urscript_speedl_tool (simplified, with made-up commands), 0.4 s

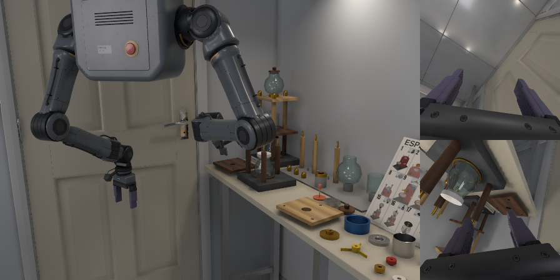R 85 392 1557, 39 64 66, -88 47 7, 62. L -363 611 1539, 0 100 0, -73 0 68, 94. Base. Camera 1357, 0 22 97, 100 2 0

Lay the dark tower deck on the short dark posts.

right: speedl(in_tool([-0.042, 0.072, 0.080, 0.16, -0.28, -0.64]), a=5)
right: rq_move(87)
left: speedl(in_tool([0.000, 0.000, 0.000, 0.00, 0.00, 0.00]), a=5)
left: rq_move(0)
set_base([0.000, 0.000, 0.000])
